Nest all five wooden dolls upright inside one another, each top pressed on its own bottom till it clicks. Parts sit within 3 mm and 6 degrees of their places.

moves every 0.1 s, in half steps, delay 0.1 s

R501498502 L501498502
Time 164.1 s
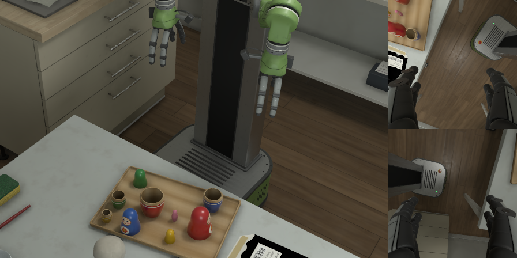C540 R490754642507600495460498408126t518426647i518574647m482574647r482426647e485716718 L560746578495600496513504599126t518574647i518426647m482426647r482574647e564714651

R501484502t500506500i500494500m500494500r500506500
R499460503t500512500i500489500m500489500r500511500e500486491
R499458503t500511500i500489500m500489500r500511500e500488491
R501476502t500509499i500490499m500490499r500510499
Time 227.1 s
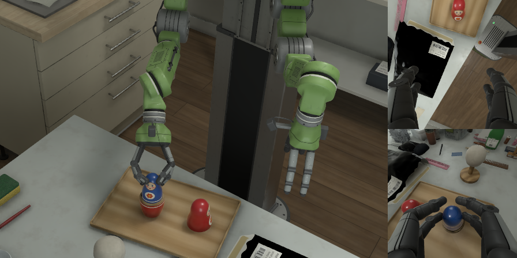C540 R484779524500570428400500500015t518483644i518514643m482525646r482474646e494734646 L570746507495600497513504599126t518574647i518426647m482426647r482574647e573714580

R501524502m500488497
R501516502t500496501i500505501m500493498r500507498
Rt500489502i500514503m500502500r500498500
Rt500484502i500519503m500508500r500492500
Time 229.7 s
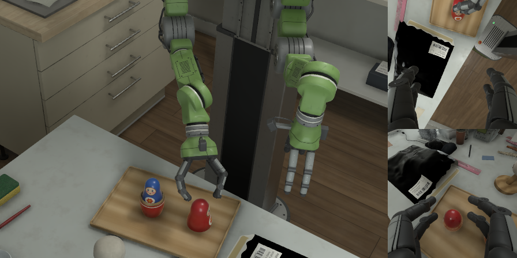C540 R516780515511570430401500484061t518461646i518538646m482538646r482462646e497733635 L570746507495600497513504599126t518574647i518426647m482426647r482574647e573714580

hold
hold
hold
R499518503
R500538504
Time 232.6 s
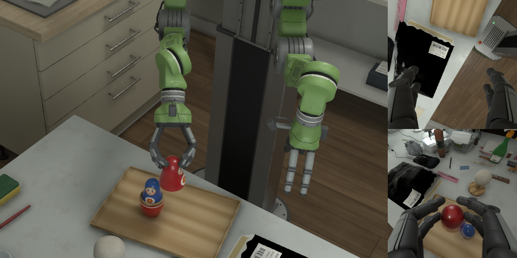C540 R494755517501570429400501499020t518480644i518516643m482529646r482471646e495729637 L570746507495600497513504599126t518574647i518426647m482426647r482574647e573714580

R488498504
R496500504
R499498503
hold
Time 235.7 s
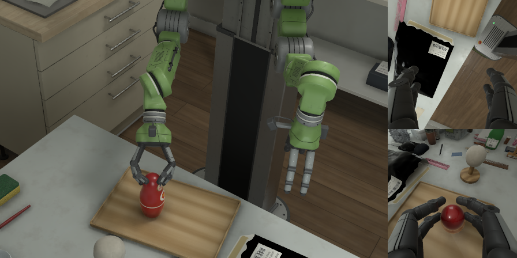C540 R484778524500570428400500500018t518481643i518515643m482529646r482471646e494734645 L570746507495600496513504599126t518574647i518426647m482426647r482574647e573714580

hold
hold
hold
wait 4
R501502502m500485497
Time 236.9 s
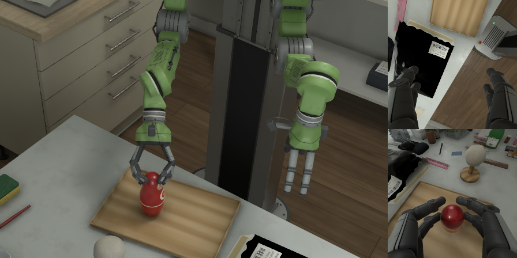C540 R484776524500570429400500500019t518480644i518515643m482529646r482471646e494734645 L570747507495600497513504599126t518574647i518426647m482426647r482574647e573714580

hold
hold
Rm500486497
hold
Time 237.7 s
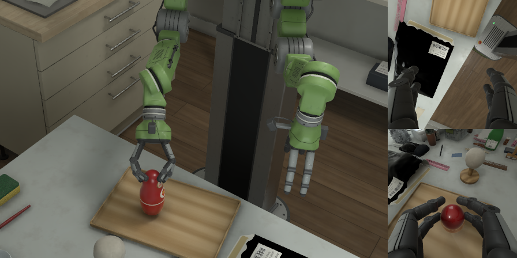C540 R484775524500570429400500500020t518480644i518516643m482529646r482471646e494733645 L570746507495600497513504599126t518574647i518426647m482426647r482574647e573714580

R501504502
R501510502
R499514503
R499512503r500514497
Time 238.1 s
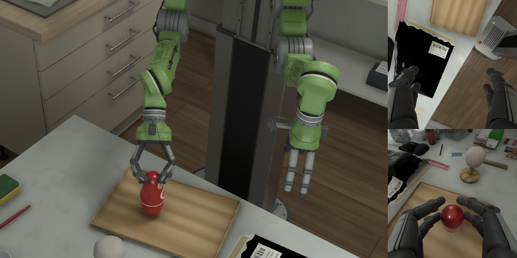C540 R484777524500570429400500500020t518480644i518516643m482529646r482471646e494734645 L570746507495600497513504599126t518574647i518426647m482426647r482574647e573714580

Rt500495501i500506501m500492498r500508498
Rt500487502i500516503m500502500r500498500
Rt500482502i500522503m500509500r500491500
Rt500486501i500518502m500510500r500490500
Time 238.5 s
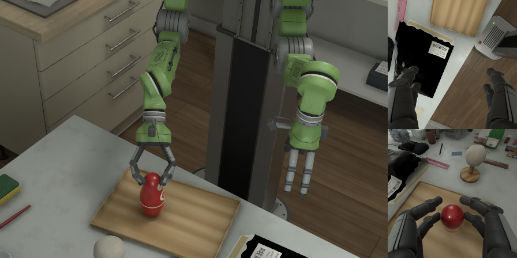C540 R484778524500570429400500500046t518468646i518529646m482532646r482468646e494734645 L570746507495600497513504599126t518574647i518426647m482426647r482574647e573714580

hold
hold
hold
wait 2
R501480515
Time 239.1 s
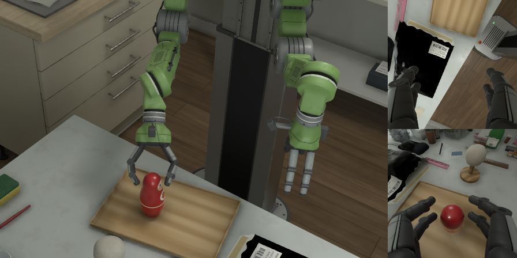C540 R484778524500570429400500500063t518460646i518539646m482540646r482460646e494734645 L570746507495600497513504599126t518574647i518426647m482426647r482574647e573714580

R502460530
R501442555
R501438578
R501450596
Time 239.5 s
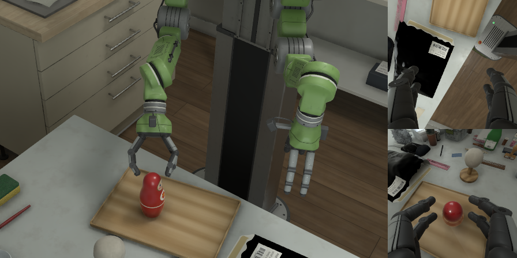C540 R484769532500570429400500500063t518460646i518539646m482540646r482460646e496731655 L570746507495600497513504599126t518574647i518426647m482426647r482574647e573714580

R500468603
R500482589
R500488567
R500494540
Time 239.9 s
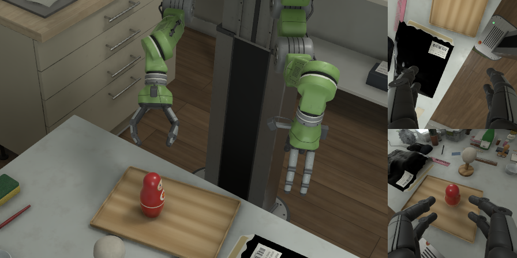C540 R484763550500570429400500500063t518460646i518539646m482540646r482460646e499728671 L570746507495600497513504599126t518574647i518426647m482426647r482574647e573714580

R499500521
hold
R501500502
hold
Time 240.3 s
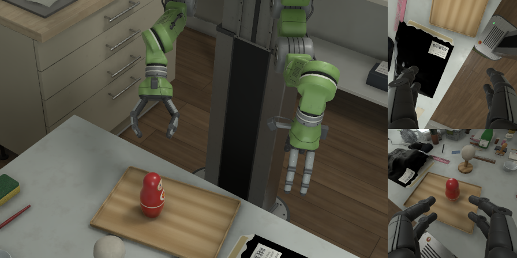C540 R484763554500570429400500500063t518460646i518539646m482540646r482460646e500727674 L570746507495600497513504599126t518574647i518426647m482426647r482574647e573714580

hold
hold
hold
hold
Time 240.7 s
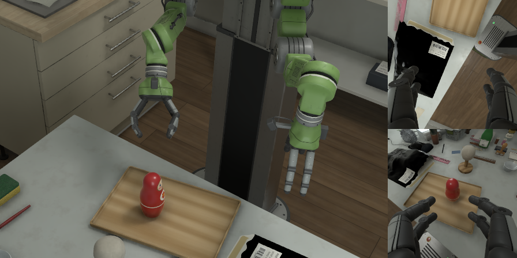C540 R484763554500570429400500500063t518460646i518539646m482540646r482460646e500727674 L570746507495600497513504599126t518574647i518426647m482426647r482574647e573714580

R500500500
hold
hold
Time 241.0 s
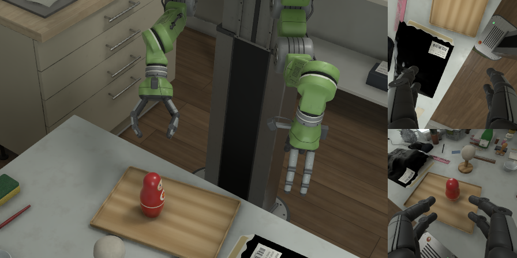C540 R484763554500570429400500500063t518460646i518539646m482540646r482460646e500727674 L570746507495600497513504599126t518574647i518426647m482426647r482574647e573714580

hold
hold
hold
hold
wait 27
done
